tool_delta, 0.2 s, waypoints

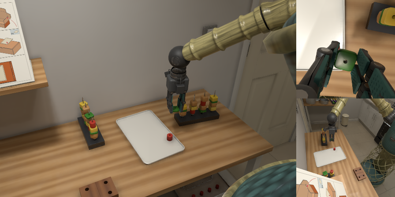R 122 650 919, -1 100 0, 98 1 19, 32. Base. Camera 814, 0 55 83, 100 -1 0

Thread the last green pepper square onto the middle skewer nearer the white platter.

R532535478499501496499 B500500500
